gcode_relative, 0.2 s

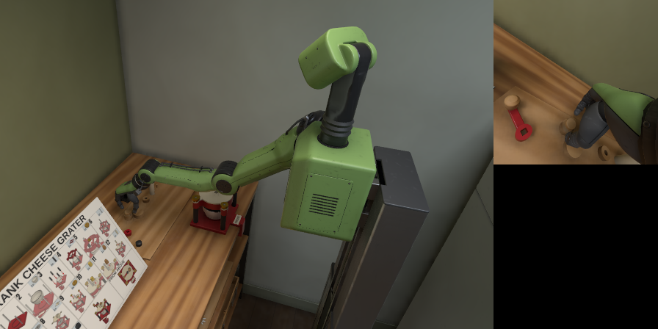R 707 -213 922, 0 0 -100, 99 -13 0, 24, tips 15 20 124, 15 74 126, 6 44 74, -10 40 66. Base. Camera 124 710 1849, 13 -82 -56, -97 -21 9

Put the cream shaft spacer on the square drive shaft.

G91 G1 X2.8 Y-0.9 Z-7.2 A0.0 B0.0 C0.0 S24.2
